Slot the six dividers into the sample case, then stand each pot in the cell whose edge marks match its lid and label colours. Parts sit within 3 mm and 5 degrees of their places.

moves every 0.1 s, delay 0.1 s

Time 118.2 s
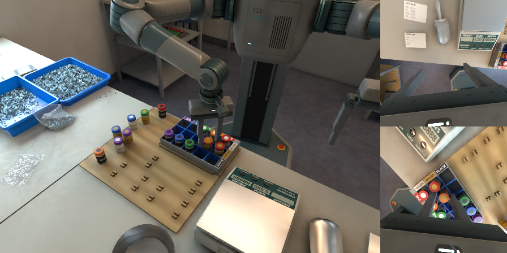C541 R512660409500600500401500484046e448569461 L601617361500600500407500537128e677562397

R489453512e491471516
R480451524
R466463539
R456480550
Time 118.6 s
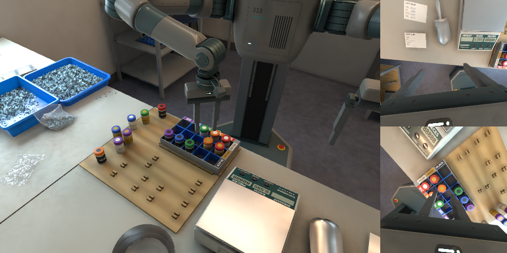C541 R508645413500600499401500484046e445560466 L601617361500600500407500537128e677561397

R449496558
R447505560
R447508561e461512570
R448509561e465513574
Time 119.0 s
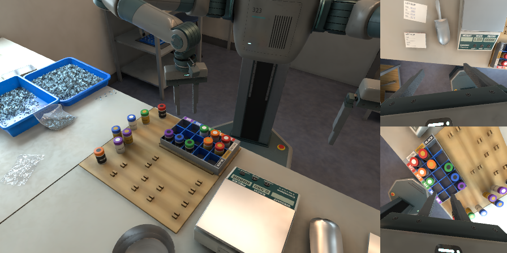C541 R491643432500600499401500483046e431559487 L601617361500600500407500537128e677561397

R449511560e470515576
R451514557
R460518546
R472520533
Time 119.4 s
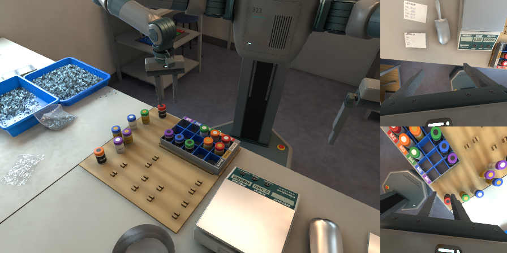C541 R473647452501600499401500483046e419565514 L601617361500600500407500537128e677561397

R485518518
R494514508
R499507502
hold
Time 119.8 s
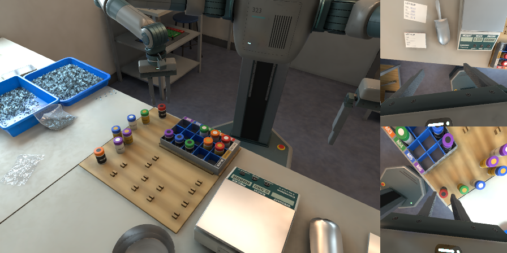C541 R468653458500600500401500483046e417570525 L601617361500600500407500537128e677561397

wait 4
R501499500
hold
hold
R501499501
hold
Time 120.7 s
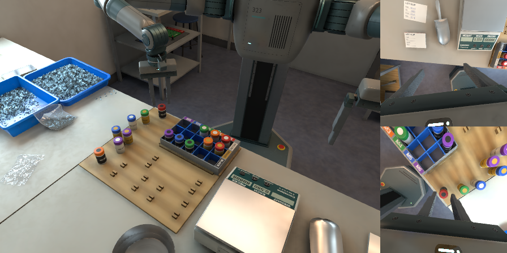C541 R468654458500600500401500484046e417570525 L601617361500600500407500537128e677561397

hold
R501508501
R501515500
R501518500
R500515500
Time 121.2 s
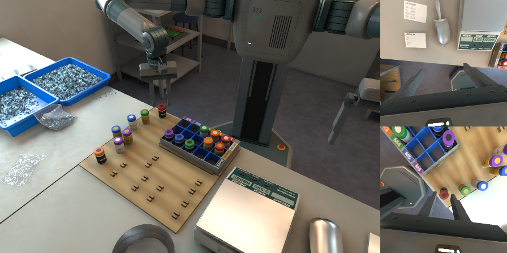C541 R468657458500600500401500484046e417572524 L601617361500600500407500537128e677561397

R500510501
R500506501
hold
hold
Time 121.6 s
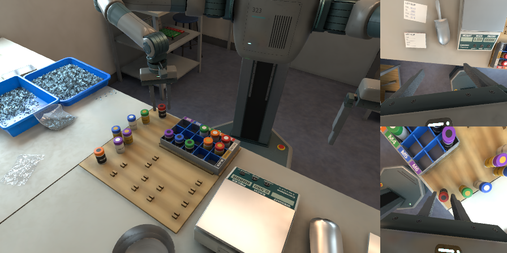C541 R468661458500600500401500484046e416574523 L601617361500600500407500537128e677561397

hold
R501499501500500500460
R501499501500500500460
R501499501500500500469
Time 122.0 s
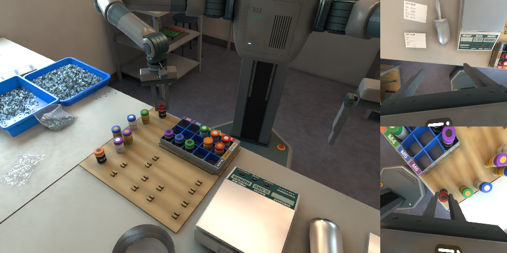C541 R468661458500600500401500484031e416574523 L601617361500600500407500537128e677561397

hold
R501497501
R501484501e501490500
R502470498
R510459486
R521458472
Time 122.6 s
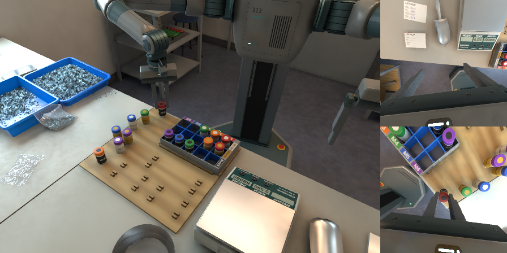C541 R468657458500600500401500484031e417571524 L601617361500600500407500537128e677561397

R533466457
R541475446e523475429
R545484440e530479423
R546488439e534484425
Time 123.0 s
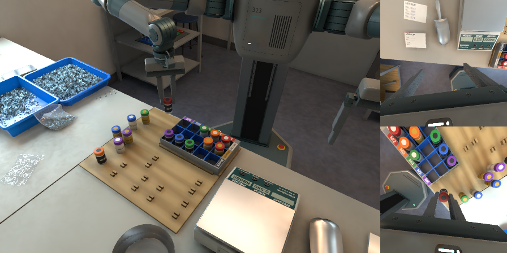C541 R477645445500600500401500484031e421563508 L601617361500600500407500537128e677561397

R546491438e537489429
R546491438
R546492438
R546494438
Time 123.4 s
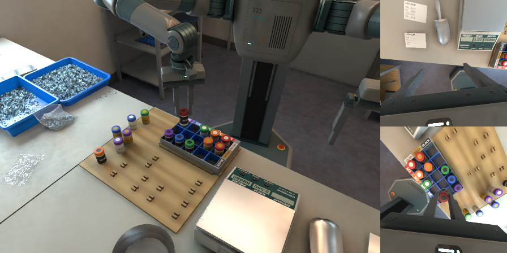C541 R493641424500600501401500484031e433558482 L601617361500600500407500537128e677561397

R546498439
R543505441
R534516453e541511458
R523526468e529517470
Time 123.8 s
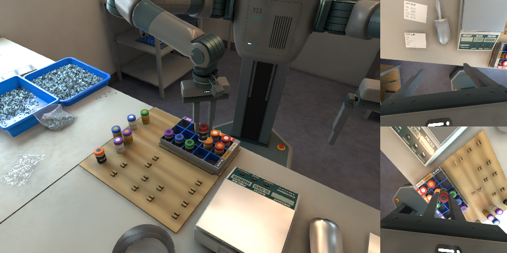C541 R508641402500600501401500484031e450558462 L601617361500600500407500537128e677561397

R511527484
R504521494
R500512499
hold
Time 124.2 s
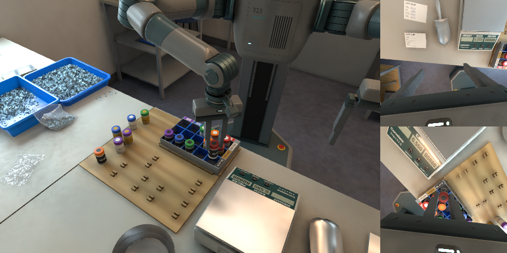C541 R515649394500600500401500484031e457563454 L601617361500600500407500537128e677561397

hold
hold
hold
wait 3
R498499502
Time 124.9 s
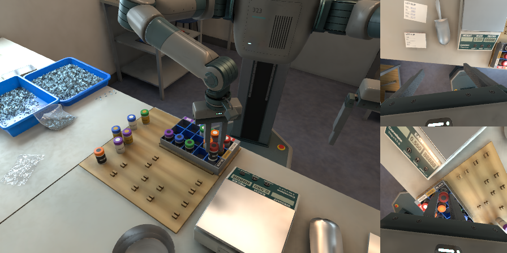C541 R515650393500600500401500484031e457564454 L601617361500600500407500537128e678561397

hold
hold
hold
hold
R500509501
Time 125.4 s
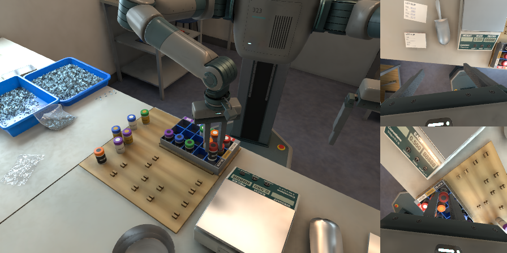C541 R514650394500600500401500484031e457564454 L601617361500600500407500537128e678561397

R500519500
R499525501
R499522501
R499514501
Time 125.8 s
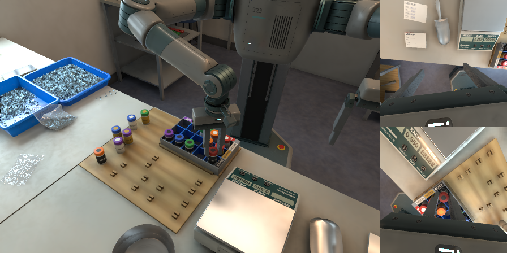C541 R514657393500600500401500484031e457567453 L601617361500600500407500537128e678561397

R500508501
hold
R500501501500500500515
hold
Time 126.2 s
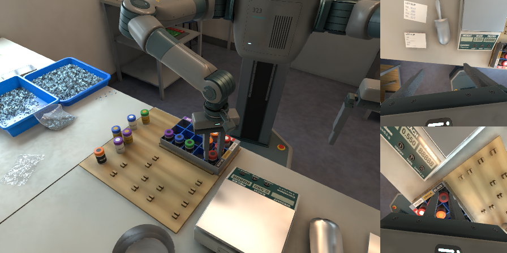C541 R514660393500600500401500484031e457570453 L601617361500600500407500537128e678561397

hold
hold
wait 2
R499484502
R496470502
